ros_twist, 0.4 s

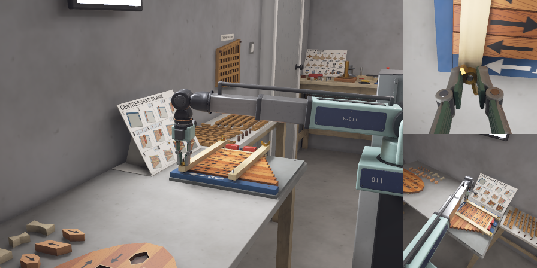R 207 -727 938, 0 0 -100, -11 99 0, 17. Base. Camera 1554 -31 1440, -88 -41 -26, -42 91 0

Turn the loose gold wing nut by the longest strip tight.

twist: {linear: {x: 0.000, y: 0.000, z: 0.000}, angular: {x: 0.00, y: 0.00, z: -0.99}}
gripper: {position: 0.008}
cmd_vel: {linear: {x: 0.000, y: 0.000}, angular: {z: 0.000}}
